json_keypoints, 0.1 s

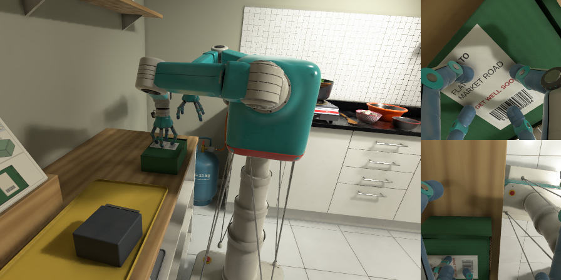R 350 -224 972, 0 0 -100, -79 61 0, 126, tips 0 -64 121, 84 0 118, 0 84 118, -70 0 119. L 418 -51 888, -4 -1 -100, 11 -99 0, 53, tips 0 34 123, 31 0 122, 0 -33 123, -33 0 123. Base. Camera 59 871 1303, 15 -92 -37, -98 -19 7
{"right": {"points": [350.0, -224.6, 1091.9, 407.4, -269.2, 971.7, 291.9, -179.8, 972.1], "thumb": [0.0, -64.5, 120.9], "index": [83.8, 0.0, 117.6], "middle": [0.0, 83.7, 117.8], "ring": [-69.5, 0.0, 119.3]}, "left": {"points": [422.6, -49.9, 1007.9, 421.7, -87.0, 888.1, 413.6, -14.4, 888.0], "thumb": [0.0, 33.5, 123.5], "index": [31.2, 0.0, 122.1], "middle": [0.0, -33.0, 123.3], "ring": [-33.5, 0.0, 123.0]}, "base": [0.0, 0.0, 0.000]}

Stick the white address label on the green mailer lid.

{"right": {"points": [350.8, -225.0, 1091.7, 408.1, -269.5, 971.4, 292.6, -180.1, 972.0], "thumb": [0.0, -64.9, 121.1], "index": [83.3, 0.0, 118.0], "middle": [0.0, 84.0, 117.6], "ring": [-69.9, 0.0, 119.8]}, "left": {"points": [414.2, -45.9, 1036.2, 421.2, -102.8, 915.9, 407.4, 12.1, 916.5], "thumb": [0.0, 56.2, 122.5], "index": [60.9, 0.0, 122.5], "middle": [0.0, -57.6, 122.8], "ring": [-54.5, 0.0, 123.1]}}
